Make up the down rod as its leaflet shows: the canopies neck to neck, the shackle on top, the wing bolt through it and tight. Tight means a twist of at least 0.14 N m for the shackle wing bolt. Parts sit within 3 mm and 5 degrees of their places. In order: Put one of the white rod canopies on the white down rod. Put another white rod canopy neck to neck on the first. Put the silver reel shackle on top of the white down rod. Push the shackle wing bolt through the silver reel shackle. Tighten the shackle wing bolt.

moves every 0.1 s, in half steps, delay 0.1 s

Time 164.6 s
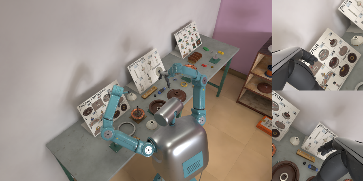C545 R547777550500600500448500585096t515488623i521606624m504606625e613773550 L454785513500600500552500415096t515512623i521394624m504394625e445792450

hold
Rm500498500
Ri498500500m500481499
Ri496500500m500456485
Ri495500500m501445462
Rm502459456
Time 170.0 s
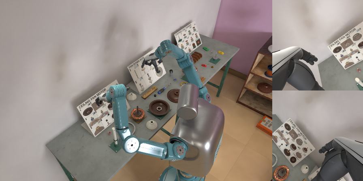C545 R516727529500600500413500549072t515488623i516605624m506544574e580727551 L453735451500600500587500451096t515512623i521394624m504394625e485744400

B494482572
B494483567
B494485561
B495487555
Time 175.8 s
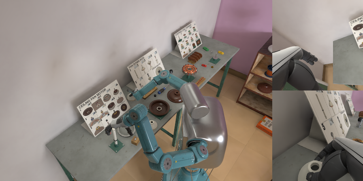C545 R479859602445577533552501586018t515523625i515569625m506543574e553793585 L473735409500600500599500487096t515512623i521394624m504394625e524744372

Rt501514497m500500497
R500494500t501515496i502486496m500500497
R500486500t501515496i501485496m500500497
R500478500t501515496m500500497
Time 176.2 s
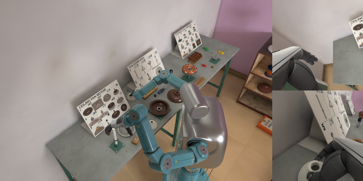C545 R479858602445577533552501586016t516524624i516568625m506543570e553793585 L473735409500600500599500487096t515512623i521394624m504394625e524744372

R502474501t501515496m500500497
R502470501t501516496i502484496m500500497
R500472500m500500497
R498482499i503483495m500500497
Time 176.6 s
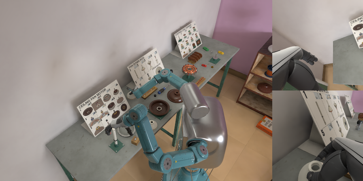C545 R479852602445577533552501586016t516524624i515568625m506544566e555790586 L473735409500600500599500487096t515512623i521394624m504394625e524744372

Rt501517496m500501498
R500500500i503482495m500501498
Rm500501499
R501496498500498500500t501518495
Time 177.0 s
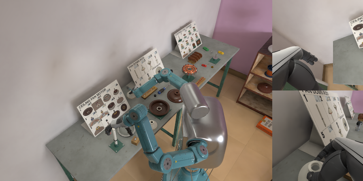C545 R479851602445577533552501586017t515524624i516568625m506545563e555790586 L473735409500600500599500487096t515512623i521394624m504394625e524744372

R505478489498494499500t501519495i502482495
R509458478497490498500
R516438458494484499500t502519495
R523426441490476496500
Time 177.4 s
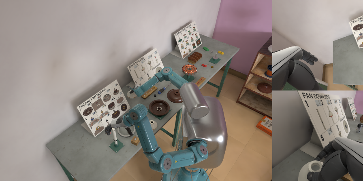C545 R481842597443578526545503589017t515524624i516568625m506545563e559786589 L473735409500600500599500487096t515512623i521394624m504394625e524744372

R524418423489470495500
R522416412486466496500e529462514
R518418407486462496500
R513420404486462496500
